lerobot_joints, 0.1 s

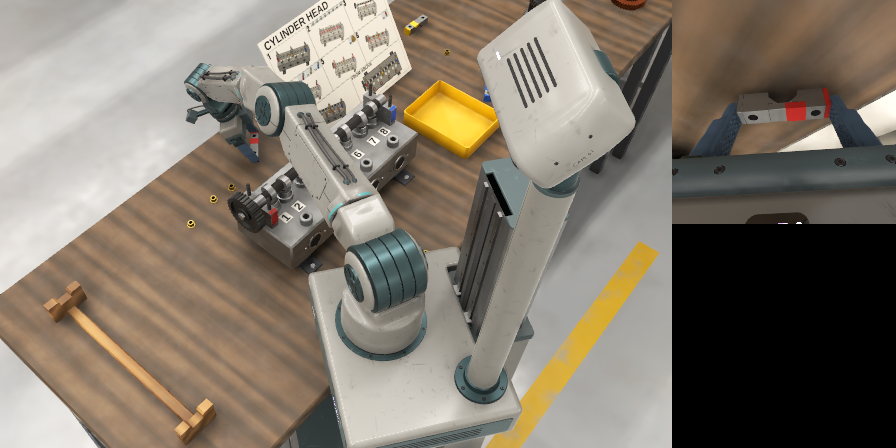R joints 77 79 20 45 -43 75 -44, 213 -635 24, -41 6 -91, -15 -99 0, 83. Torso joints 594. Base. Camera 278 610 1312, -13 -59 -80, -98 22 0
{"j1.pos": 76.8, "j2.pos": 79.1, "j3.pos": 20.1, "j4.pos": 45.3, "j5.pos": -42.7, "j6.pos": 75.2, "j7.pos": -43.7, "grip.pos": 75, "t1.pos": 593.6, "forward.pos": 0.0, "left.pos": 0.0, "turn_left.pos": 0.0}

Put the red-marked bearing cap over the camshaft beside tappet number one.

{"j1.pos": 77.9, "j2.pos": 75.7, "j3.pos": 22.3, "j4.pos": 47.6, "j5.pos": -44.0, "j6.pos": 77.1, "j7.pos": -43.3, "grip.pos": 66, "t1.pos": 593.6, "forward.pos": 0.0, "left.pos": 0.0, "turn_left.pos": 0.0}
